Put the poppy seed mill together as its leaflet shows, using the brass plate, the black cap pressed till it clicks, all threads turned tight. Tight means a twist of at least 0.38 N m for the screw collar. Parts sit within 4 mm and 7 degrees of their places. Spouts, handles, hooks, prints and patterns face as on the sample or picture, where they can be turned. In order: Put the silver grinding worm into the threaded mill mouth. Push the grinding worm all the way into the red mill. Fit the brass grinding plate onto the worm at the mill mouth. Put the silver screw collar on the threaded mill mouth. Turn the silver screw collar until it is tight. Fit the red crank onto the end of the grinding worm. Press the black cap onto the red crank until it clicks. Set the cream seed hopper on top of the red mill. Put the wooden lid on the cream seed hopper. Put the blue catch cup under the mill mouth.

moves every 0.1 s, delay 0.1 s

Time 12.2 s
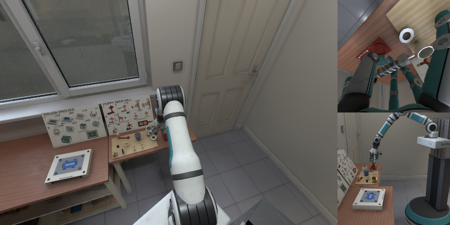C541 R484714443495596527473473592023t500482643i610465631m511517652r489517652l390465631e501577359

R508498501
hold
hold
hold
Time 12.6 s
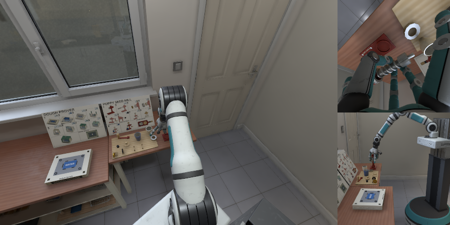C541 R488714444495596527473473592023t500482643i610465631m511517652r489517652l390465631e503578359

R502499500
R505499501
R508499501
R509498501
R510498502
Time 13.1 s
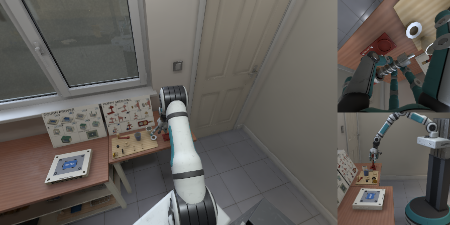C541 R490714444495596527472473592023t500482643i610465631m511517652r489517652l390465631e505578359

R510498502
R510499502
R508498502
R505498501
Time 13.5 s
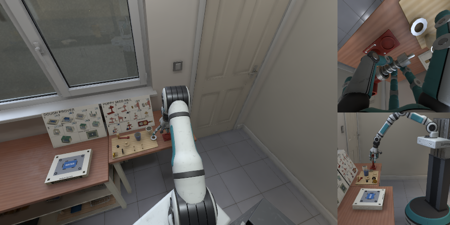C541 R494714446495596527473473592023t500482643i610465631m511517652r489517652l390465631e506578360

hold
hold
hold
Rt500485500i488504509m506508501r494508501
Rt500489497i484505511
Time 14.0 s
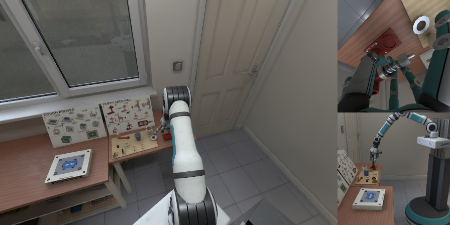C541 R495714446495596527473473592023t500482643i610465631m511517652r489517652l390465631e507579360

Rt500489496i483505510m505507500r495507500
Rt500482500i483505509m505506499r495506499
Rt500478504i482506507m505506499r495506499
R500500499t500482506i482506507m505506499r495506499
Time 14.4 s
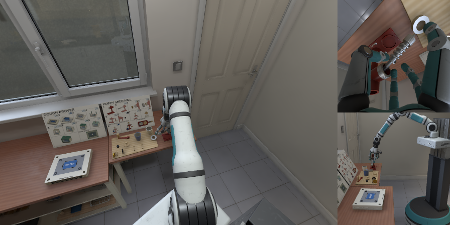C541 R495713446495596527473473592044t500468640i592470642m516524652r484524652l390465631e507579360

Ri482506506m505506499r495506499
Rt500497502i483505504m505506499r495506499
Ri487504502m505506498r495506498
Ri491503500m505506498r495506498
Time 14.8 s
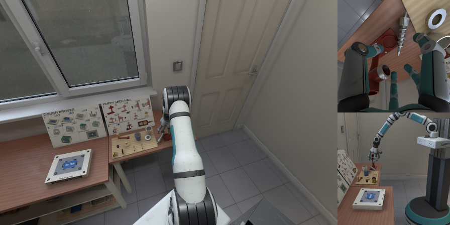C541 R495714446495596527473473592068t500450646i571477649m522530650r478531651l390465631e507579360

Ri494502499m505506497r495506497
Ri494502499m506508498r494507498
Ri494502499m506509499r494509499
R501498499i494502499m507511499r493510499
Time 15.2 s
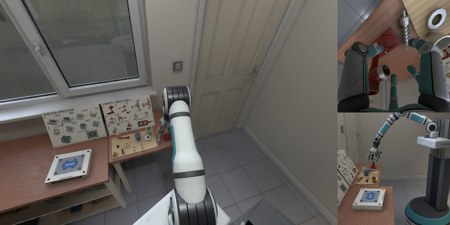C541 R495714446495596527473473592082t500449647i560480649m528539647r471539648l390465631e507579360

R504496500i494502498
R507494502i495502498
R509493503
R509492503
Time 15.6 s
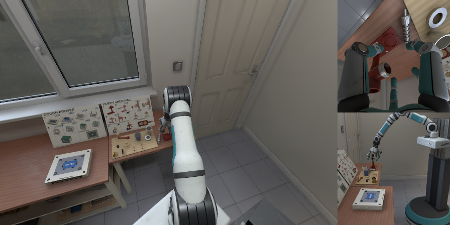C541 R497712447495596527473473592096t500449647i553483647m534548647r466547647l390465631e508578360

R510493503
R511495503
R512497503
R512499503
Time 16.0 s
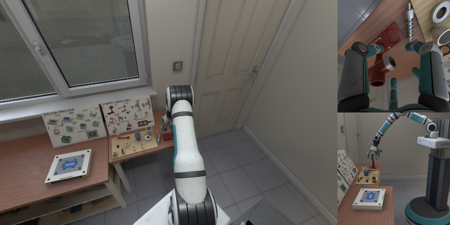C541 R501710449495596527472473592096t500449647i552483647m534548647r465548647l390465631e510578360

R512499503
R512498503
R512498502
R512499502
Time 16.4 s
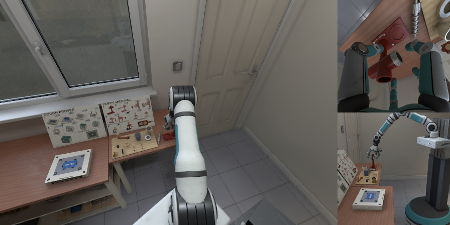C541 R507710451495596527473473592096t500449647i552483647m534548647r465548647l390465631e514578361

R511499502
R510499502
R506499501
hold
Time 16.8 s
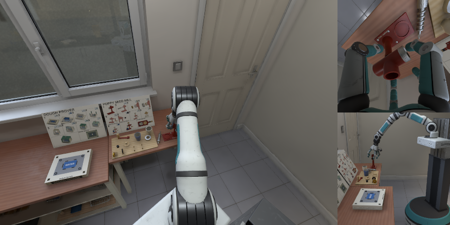C541 R511710452495596527473473592096t500449647i553483647m534548647r465548647l390465631e516579361

hold
R494494495
R487489490i498499500
R479482487500498500500i499500500
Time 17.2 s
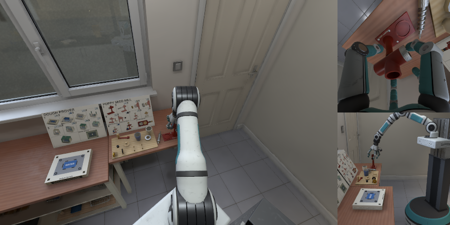C541 R511709451495596527473473592096t500449647i553483647m534548647r465548647l390465631e515578361

R472477485500495500500
R462476484499483498500
R456479484497470496500
R457488486496462495500
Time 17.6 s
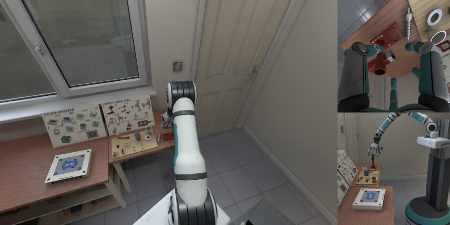C541 R496700445493597525456475586096t500449647i552483647m534548647r465548647l390465631e508569355

R463501489495459496500
R474522492494459498500
R485537496493461500500
R494542498494467501500
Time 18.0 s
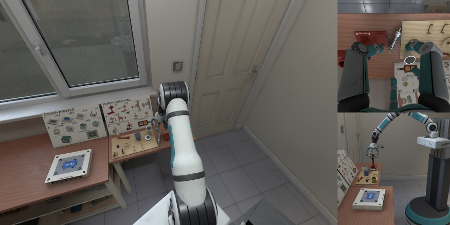C541 R483702441488598513417483553096t500449647i552483647m534548647r465548647l390465631e504573357

R498538499496473502500
R499528499498480502500
R499518499499487502500
R500508499500494501500
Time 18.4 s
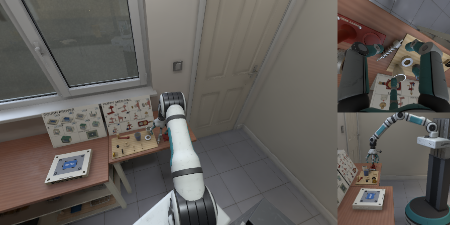C542 R480719440483599499402483513096t500449647i552483647m534548647r465548647l390465631e503591365

hold
hold
hold
Rt500511500i512496500m494491500r507490500
Rt500517501i514496500m494491502r507491502
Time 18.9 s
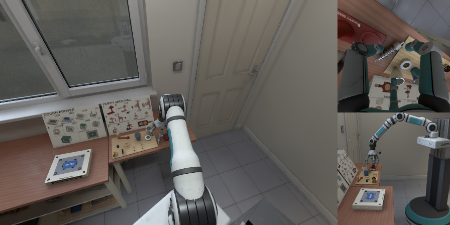C541 R480721440483598498402483510096t500450647i552483647m534548647r465548647l390465631e503592365

Rt500517501m494491502r506491502
Rt500515500m494491502r506491502
Rm493490500r507490500
Rm492489499r508489499
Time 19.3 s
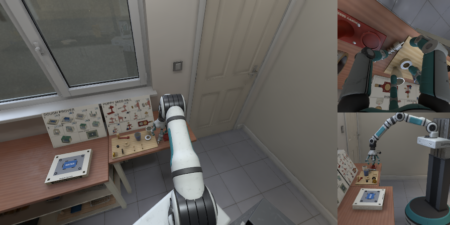C541 R480721440483598498402483510068t500468648i565479647m528539649r472538649l390465631e503592365

Rm492489498r508489498
Rm492489498r508490498
hold
Rr503496499
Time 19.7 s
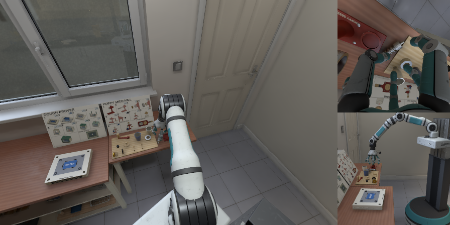C541 R480721440483598498402483510044t500473647i566479647m519526647r481525648l390465631e503592365

hold
hold
R500506498
R499514498
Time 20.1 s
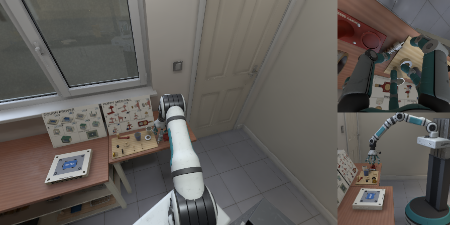C541 R480721440483598498402483510037t500473647i566479647m516522646r484522647l390465631e503592365

R498523498500499501500
R497527498
R498526498
R498522499
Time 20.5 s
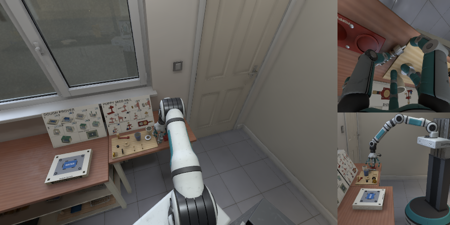C541 R479732439482598498402482509037t500473647i566479647m516521646r484522647l390465631e503601367

R499516499
R499511498
R499508499
R499507499
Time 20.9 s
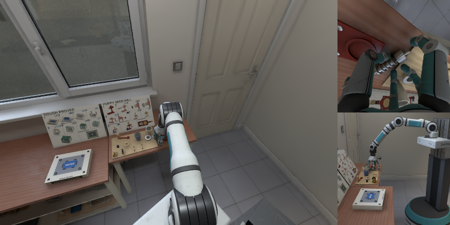C541 R479738439482598498402482510037t500473647i566479647m516521646r484522647l390465631e502606368

R500504499
hold
hold
Rt500511499i485505500m496493500r505493500
Rt500514499
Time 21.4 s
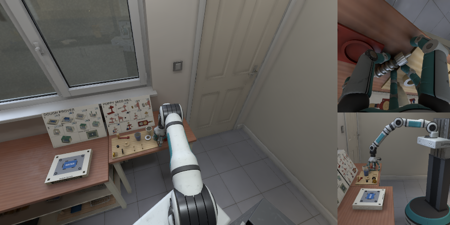C541 R478740439482598498402482510037t500474647i566479647m515522646r484522647l390465631e502607368

Rt500513499i487504500
Rr504493500
R500500499t500507497r503492500
Rt500505495r502491500
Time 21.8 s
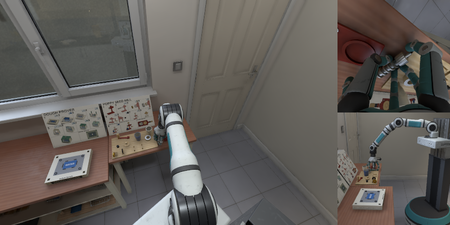C541 R478740439482598498402482510027t500481648i552484647m513518648r488519648l390465631e502607368

Rt500502494m497496499r500490500
Rt500498495r500487498
Rt500499494m498497499
hold
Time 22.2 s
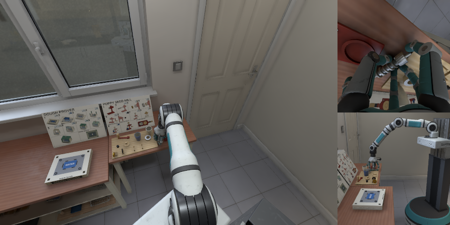C541 R478740439482598498402482509026t500478645i551484647m512517648r487515651l390465631e502607368

Rt500504504m499497499r501491497
Rt500510503m498497500r501491497
R500498499m498496500r501490498
R500493499t500511498r502490497
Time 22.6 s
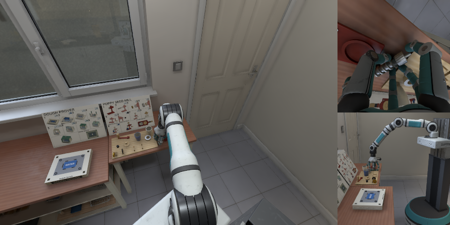C541 R478740439482598498402482509025t500477648i551484647m511516648r486513651l390465631e502607369

R499484499500501500500m499494499r503488496
R499470499500505499500t500510496
R498458499501511499500
R497449499503522499500
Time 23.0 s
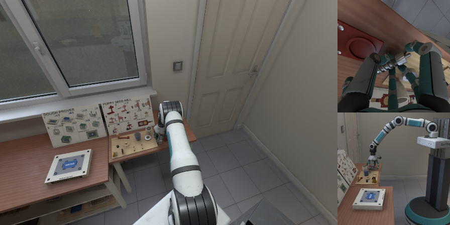C542 R478734439482598499402483513025t500478650i551484647m510516649r485513652l390465631e502601367

R495446499504532498500
R494445499505537500500
R494449499506539502500
R495468499505538504500
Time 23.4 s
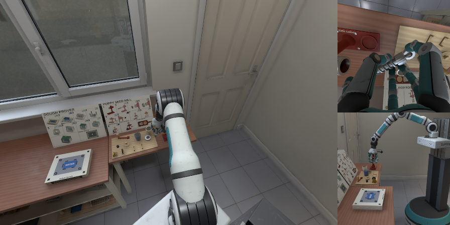C541 R476709440486598514420481557025t500478650i551484647m509516649r485513652l390465631e500575357

R495491500504536505500
R496514500502531505500
R498525501500525505500
R505522501499517504500
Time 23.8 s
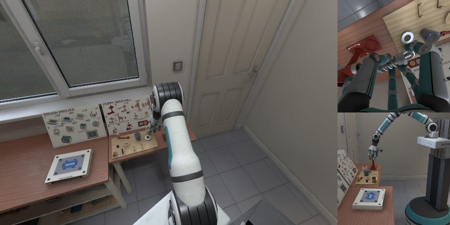C541 R474706440489596524454473585025t500478650i551484647m509516649r485513652l390465631e498573356

R510510502500509502500
R508502501
hold
R500498499500500500500
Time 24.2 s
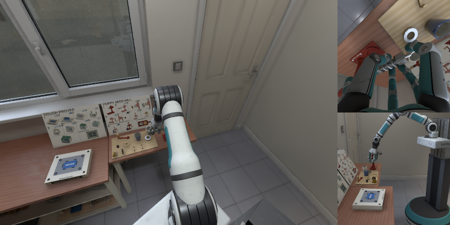C541 R477713441490596525470473592025t500477650i551484647m509516649r485513652l390465631e499577358

hold
hold
R504497502506500500500
R509496504510499500500
R515496505508499499500
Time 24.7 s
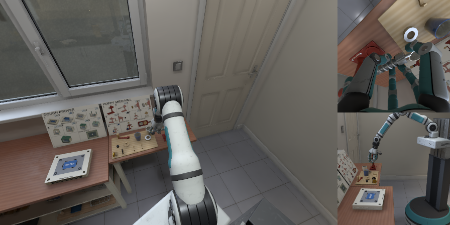C541 R477713442490595529471470591025t500477650i551484647m509516649r485513652l390465631e499576357

R519498505505499499500
R519498505502499500500
R517498503
R510498501
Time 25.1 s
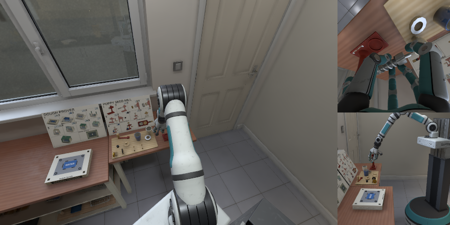C541 R485712445490593536469463587025t500477650i551484647m509516649r485513652l390465631e504575358

hold
hold
R503499500
R507499501501499500500
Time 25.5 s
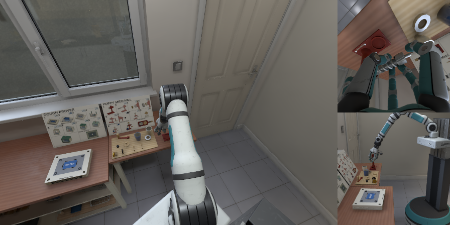C541 R487712445490593536469463587025t500477650i551484647m509516649r485513652l390465631e504575358

R511498502501499499500
R513498502
R516499505501500497500
R517500505502500495500
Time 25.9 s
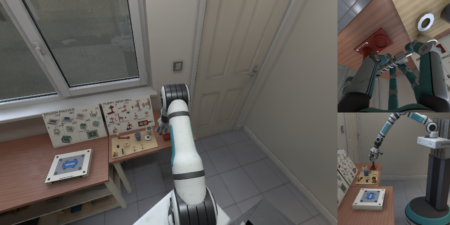C541 R490712446490593536467463587023t500477650i551484647m511515649r489513652l390465631e506575358

R514501503502500493500
R511501503502499493500i493499500
R509501503502499495500i485499499r496488497
Ri480498499
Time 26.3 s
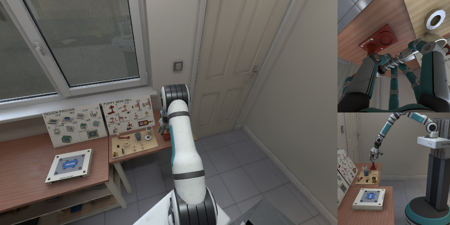C541 R493713447497592538464464586022t500477650i559484647m512515650r492513651l390465631e506576359

Ri479498498
hold
R507499503
R501499501
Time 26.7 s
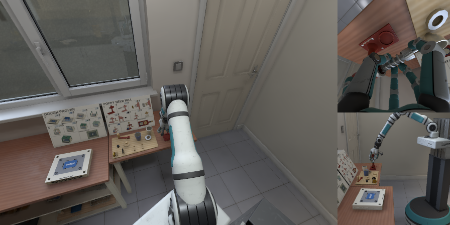C541 R494713447498592538463464585022t500477650i559482647m512515649r493513651l390465631e506576359

R493499498
R484499495
R476498492
R474498491
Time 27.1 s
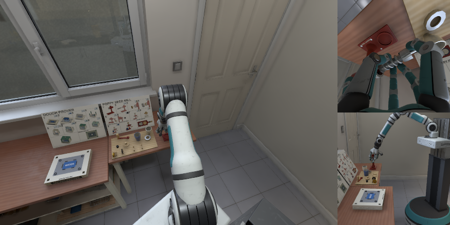C541 R489713445499592539463463585022t500477650i554481647m509514649r489513652l390465631e502576358

R473499490
R471503485499500501500
R467509480497500501500
R460514474495500502500
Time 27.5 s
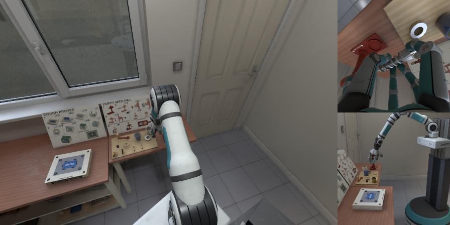C541 R475714440498593538463464586022t500476650i554482647m509514649r488513652l390465631e493576356

R453517470494500502500
R451519468494500502500
R452519468494500502500
R459516471495500502500
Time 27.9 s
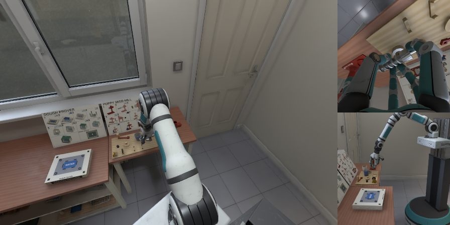C541 R458721429496595531464470588022t500477650i553482647m509514649r488513652l390465631e485579354

R466512477496500502500
R476509483497500502500
R484506489498500501500
R493502495
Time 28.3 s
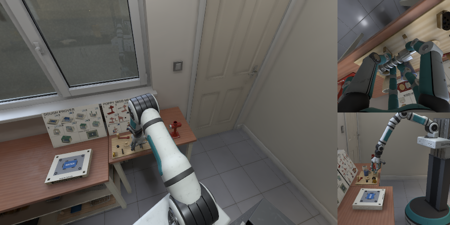C541 R442728419495597525465475590022t500477650i553481647m509514649r488513652l390465631e476584352

R498499498499500501500
hold
hold
hold
